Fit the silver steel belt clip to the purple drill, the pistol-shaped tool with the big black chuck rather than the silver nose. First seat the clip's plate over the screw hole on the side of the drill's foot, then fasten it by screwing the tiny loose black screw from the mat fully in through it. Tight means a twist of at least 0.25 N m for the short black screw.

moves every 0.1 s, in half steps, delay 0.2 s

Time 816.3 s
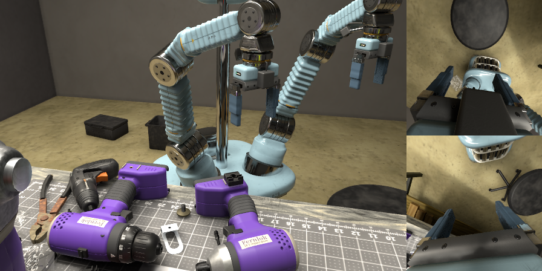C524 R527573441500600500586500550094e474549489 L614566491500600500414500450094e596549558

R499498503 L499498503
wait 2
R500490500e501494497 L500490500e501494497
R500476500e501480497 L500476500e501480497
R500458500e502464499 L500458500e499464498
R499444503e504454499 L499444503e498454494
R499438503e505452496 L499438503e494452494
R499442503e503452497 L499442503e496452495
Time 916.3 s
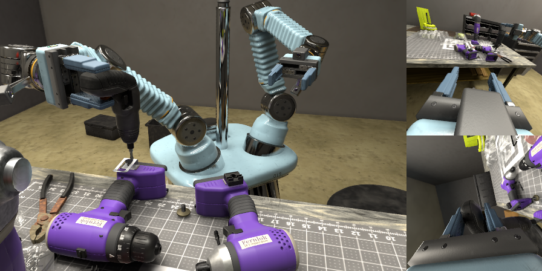C524 R461533373582502443500600504046e427550483 L546552448451516414413500550070e544525570

hold
hold
hold
hold
hold
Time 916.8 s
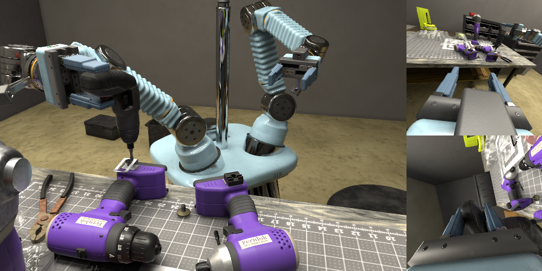C524 R461533373582502443500600504046e427550483 L546552448451516414413500550070e544525570

hold
hold
hold
hold
hold
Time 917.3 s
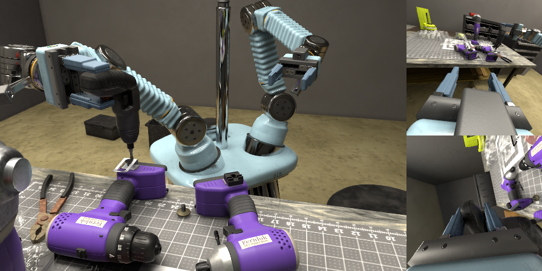C524 R461533373582502443500600504046e427550483 L546552448451516414413500550070e544525570

hold
R499496503
R494496502
R494496500
R494496502
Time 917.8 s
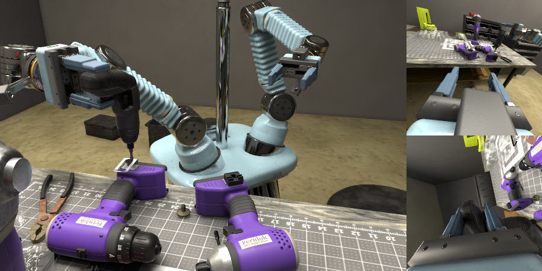C524 R461533373582502443500600504046e427550483 L546552448451516414413500550070e544525570

hold
R499496503
hold
hold
hold
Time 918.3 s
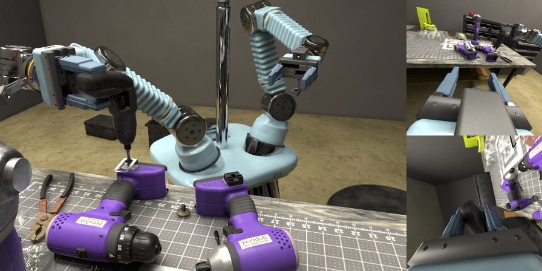C524 R460534373582502443500600504046e427551483 L546552448451516414413500550070e544525570

hold
hold
hold
hold
hold
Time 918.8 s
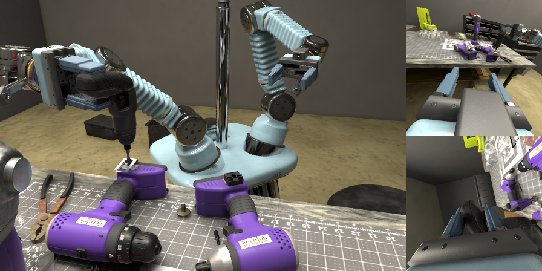C524 R459534373582502443500600504046e427551483 L546552448451516414413500550070e544525570

hold
hold
hold
hold
hold
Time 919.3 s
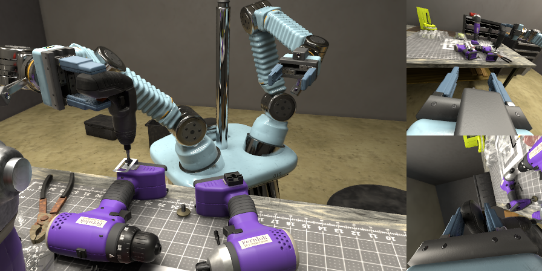C524 R459534373582502443500600504046e427551483 L546552448451516414413500550070e544525570

hold
hold
hold
hold
hold
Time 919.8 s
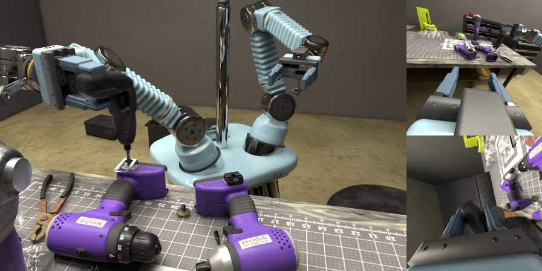C524 R459534373582502443500600504046e427551483 L546552448451516414413500550070e544525570

hold
hold
hold
hold
hold
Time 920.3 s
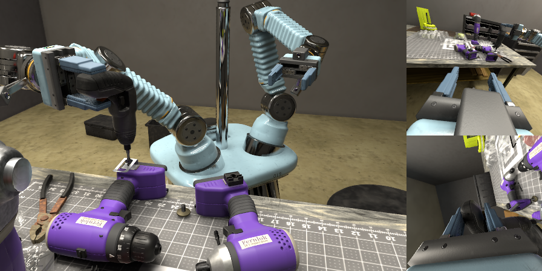C524 R459534373582502443500600504046e427551483 L546552448451516414413500550070e544525570

hold
hold
hold
hold
hold
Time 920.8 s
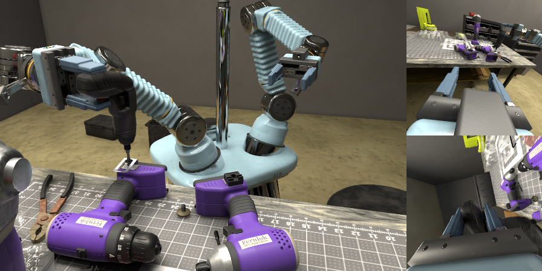C524 R459534373582502443500600504046e427551483 L546552448451516414413500550070e544525570

hold
hold
hold
hold
hold
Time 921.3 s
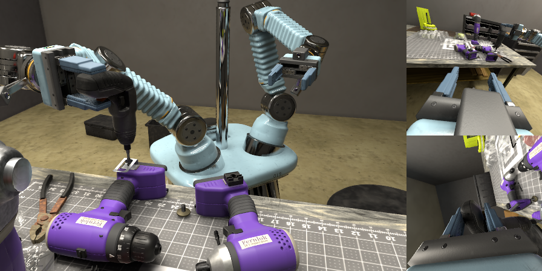C524 R459534373582502443500600504046e427551483 L546552448451516414413500550070e544525570

hold
hold
hold
hold
hold
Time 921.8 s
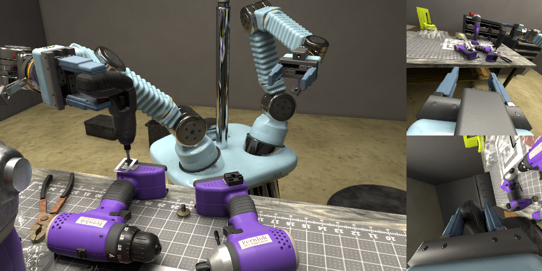C524 R459534373582502443500600504046e427551483 L546552448451516414413500550070e544525570

hold
hold
hold
hold
hold
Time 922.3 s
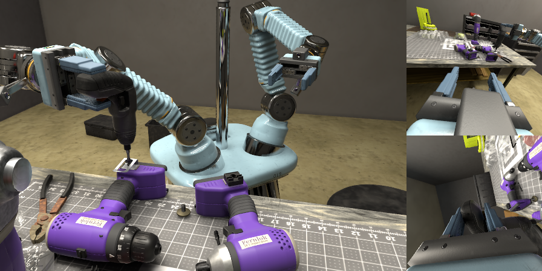C524 R459534373582502443500600504046e427551483 L546552448451516414413500550070e544525570

hold
R501496504
hold
R501496504
hold
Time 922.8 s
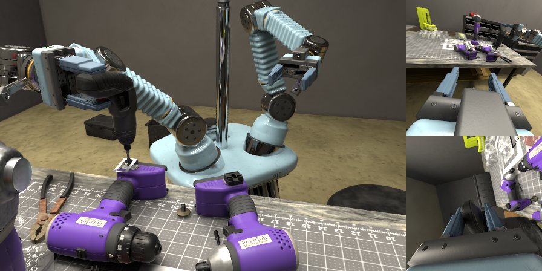C524 R460534373582502443500600504046e427551483 L546552448451516414413500550070e544525570

hold
hold
hold
hold
hold
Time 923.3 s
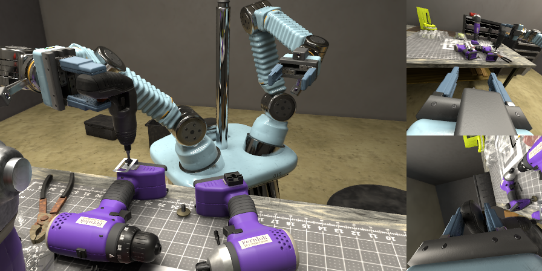C524 R460534373582502443500600504046e427551483 L546552448451516414413500550070e544525570

hold
hold
hold
hold
hold
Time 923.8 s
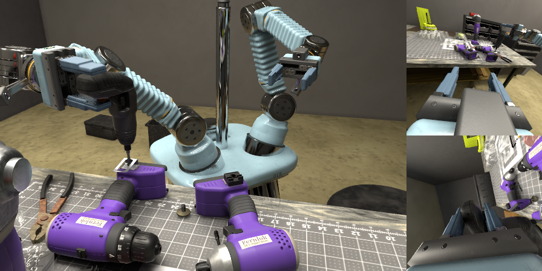C524 R460534373582502443500600504046e427551483 L546552448451516414413500550070e544525570

hold
hold
hold
hold
hold
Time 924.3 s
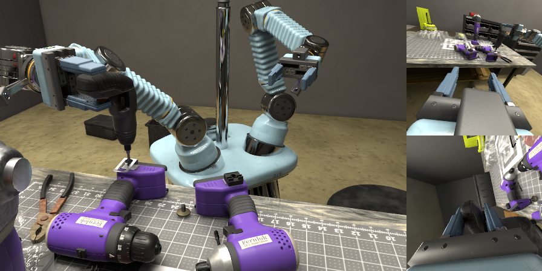C524 R460534373582502443500600504046e427551483 L546552448451516414413500550070e544525570

hold
hold
hold
hold
hold
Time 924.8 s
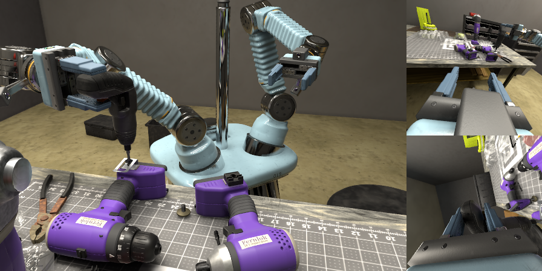C524 R460534373582502443500600504046e427551483 L546552448451516414413500550070e544525570

hold
hold
hold
hold
hold
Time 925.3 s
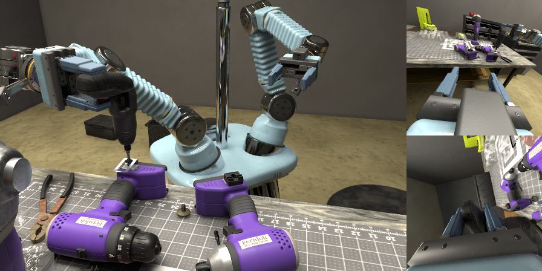C524 R460534373582502443500600504046e427551483 L546552448451516414413500550070e544525570

hold
hold
hold
hold
hold
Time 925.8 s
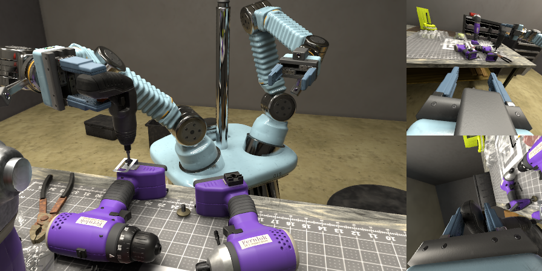C524 R460534373582502443500600504046e427551483 L546552448451516414413500550070e544525570

hold
hold
hold
hold
hold
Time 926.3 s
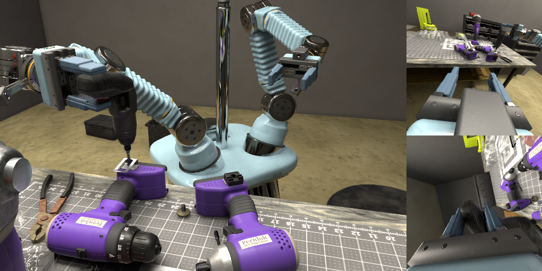C524 R460534373582502443500600504046e427551483 L546552448451516414413500550070e544525570

hold
hold
hold
hold
hold
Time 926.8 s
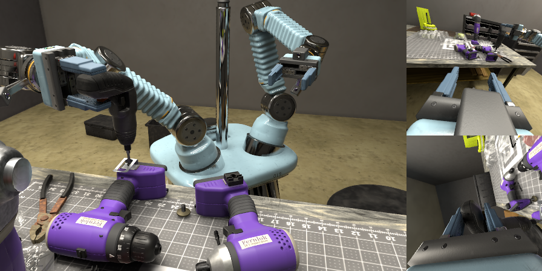C524 R460534373582502443500600504046e427551483 L546552448451516414413500550070e544525570

hold
hold
R501496504
R501498504
R501500504
